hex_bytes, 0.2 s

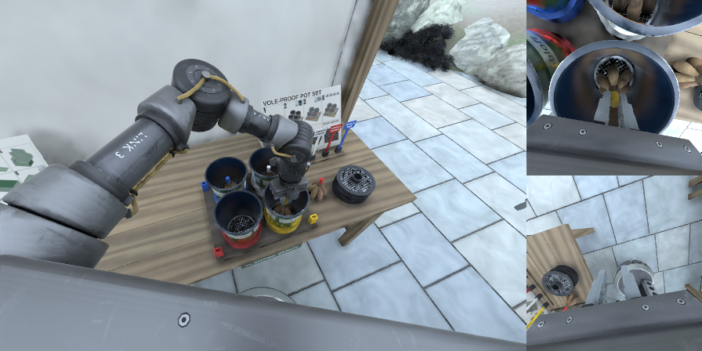R 624 408 199, 0 100 0, 29 0 -96, 26. L 81 606 343, 0 100 -1, 95 0 33, 15. Base. Camera 750, 0 80 60, 100 0 0

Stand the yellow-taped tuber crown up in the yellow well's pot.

800800800800800800C447FA7FF8898058057FEFFF800800800
